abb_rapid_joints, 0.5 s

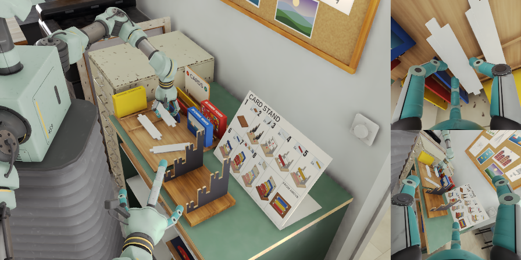R joints 23 55 -2 103 164 -93 44, 423 -250 366, 8 99 -11, 97 -5 25, 142, tips 0 -82 147, 71 41 147, -71 41 147. L joints 82 74 -110 110 99 -82 97, 375 444 70, -3 8 -100, -84 -55 -2, 42, tips 0 37 147, 21 -14 145, -20 -14 145. Torso joints 452. Base. Camera 527 -798 1017, -2 76 -64, 100 3 1
T_ROB_R: MoveAbsJ [23.0,55.0,-1.7,102.8,164.1,-93.2,43.7], vmax, fine, tool0;
T_ROB_R: g_MoveTo 142.1;
T_ROB_R: Set_thumb [0.0,-81.9,146.7];
T_ROB_R: Set_index [70.7,40.8,146.7];
T_ROB_R: Set_middle [-70.7,40.8,146.7];
T_ROB_L: MoveAbsJ [82.3,73.7,-110.0,109.6,98.9,-82.3,96.8], vmax, fine, tool0;
T_ROB_L: g_MoveTo 41.7;
T_ROB_L: Set_thumb [0.0,36.7,147.1];
T_ROB_L: Set_index [21.2,-14.0,144.9];
T_ROB_L: Set_middle [-20.3,-13.7,144.9];
Set_torso [451.8];
Set_base [0.0,0.0,0.0];

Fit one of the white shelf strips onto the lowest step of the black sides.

T_ROB_R: MoveAbsJ [23.0,54.9,-1.7,102.7,164.1,-93.3,43.7], vmax, fine, tool0;
T_ROB_R: Set_thumb [0.0,-81.8,146.7];
T_ROB_R: Set_middle [-70.7,40.8,146.8];
T_ROB_L: MoveAbsJ [91.6,66.6,-110.4,126.9,106.4,-93.2,122.7], vmax, fine, tool0;
T_ROB_L: g_MoveTo 26.3;
T_ROB_L: Set_thumb [0.0,16.9,141.6];
T_ROB_L: Set_index [22.0,-2.2,142.9];
T_ROB_L: Set_middle [-21.1,-1.1,142.7];
Set_base [0.1,0.1,0.0];
